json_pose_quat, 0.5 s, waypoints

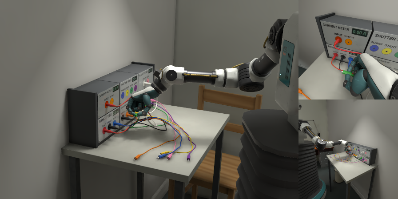R 485 -471 92, 16 48 -86, 93 -36 -2, 0, tips 18 35 107, 18 56 108, 6 45 63, -10 43 56, -22 42 51. Base. Camera 393 963 621, 3 -95 -30, -100 -4 2
{"arm": {"position": [0.485, -0.471, 0.092], "rotation": [0.157, -0.799, -0.542, -0.209], "gripper": 0.000, "thumb": [0.018, 0.035, 0.107], "index": [0.018, 0.056, 0.108], "middle": [0.006, 0.045, 0.063], "ring": [-0.010, 0.043, 0.056], "little": [-0.022, 0.042, 0.051]}, "base": [0.000, 0.000, 0.000]}

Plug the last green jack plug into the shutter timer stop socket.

{"arm": {"position": [0.476, -0.528, 0.119], "rotation": [0.133, -0.889, -0.373, -0.230], "thumb": [0.018, 0.042, 0.104], "index": [0.020, 0.049, 0.104], "ring": [-0.010, 0.043, 0.055]}}
